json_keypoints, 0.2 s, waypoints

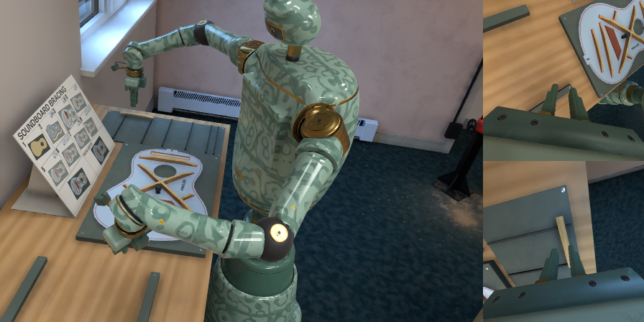R 369 -633 71, -1 1 -100, -39 -92 -1, 20. L 524 263 168, -4 -43 -90, -90 -38 23, 22. Base. Camera 647 1027 940, -37 -75 -55, -93 34 15
{"right": {"points": [369.9, -634.5, 190.9, 377.1, -614.8, 71.0, 361.5, -651.6, 70.7]}, "left": {"points": [528.9, 314.6, 276.3, 505.0, 255.0, 172.7, 542.6, 271.2, 163.3]}, "base": [0.0, 0.0, 0.000]}

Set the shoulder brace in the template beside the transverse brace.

{"right": {"points": [370.8, -637.4, 188.4, 378.1, -618.4, 68.4, 362.5, -655.2, 68.3]}, "left": {"points": [528.9, 314.3, 276.0, 505.0, 254.8, 172.5, 542.6, 270.9, 163.0]}, "base": [-0.5, 0.3, 0.000]}
